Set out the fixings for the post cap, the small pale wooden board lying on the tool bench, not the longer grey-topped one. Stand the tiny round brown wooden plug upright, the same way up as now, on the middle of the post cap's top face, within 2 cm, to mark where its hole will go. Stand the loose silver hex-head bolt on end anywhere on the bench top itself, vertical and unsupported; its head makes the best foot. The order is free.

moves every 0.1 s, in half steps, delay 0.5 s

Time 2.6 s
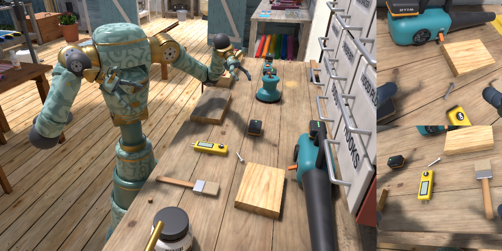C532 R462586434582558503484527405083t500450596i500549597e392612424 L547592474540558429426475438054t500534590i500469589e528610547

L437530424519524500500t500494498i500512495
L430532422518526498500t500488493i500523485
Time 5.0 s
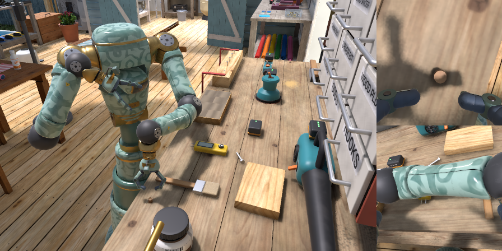C532 R462586434582558503484527405083t500450596i500549597e392612424 L474642396499593462400500503025t500518584i500482585e501612469

hold
hold
hold
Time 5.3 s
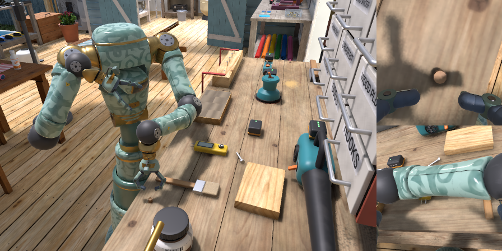C532 R462586434582558503484527405083t500450596i500549597e392612424 L474642396499593462400500503025t500518584i500482585e501612469

L499512496
L497526491
L499532492
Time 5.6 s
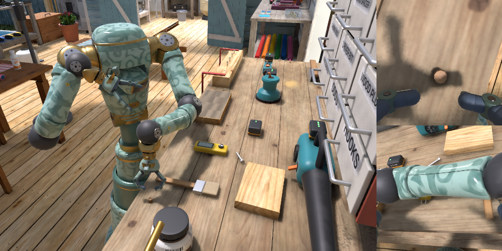C532 R462586434582558503484527405083t500450596i500549597e392612424 L474642396499593462400500503025t500518584i500482585e502612469

L500532494
L499524496
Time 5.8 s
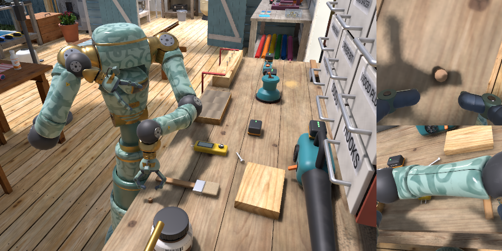C532 R462586434582558503484527405083t500450596i500549597e392612424 L474642396499593462400500503025t500518584i500482585e502612469

L500516500
L501508502
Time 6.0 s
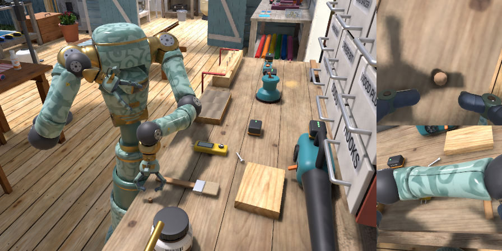C532 R462586434582558503484527405083t500450596i500549597e392612424 L473646395499593463400500503025t500518584i500482585e500613468

hold
hold
